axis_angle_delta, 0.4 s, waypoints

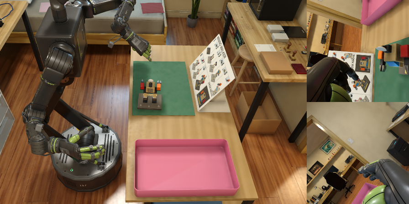R 218 -539 1097, 87 49 4, 49 -87 10, 96, tips 15 -12 123, 21 106 124, 4 106 125, -13 107 122, -28 104 102. L 423 38 1060, 41 28 -87, -65 76 -7, 41, tips 15 -8 125, 15 -85 125, 6 -44 74, -10 -40 66, -21 -39 59. Base. Camera 383 -1183 1963, 6 69 -72, 100 -4 4

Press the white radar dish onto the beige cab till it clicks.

done
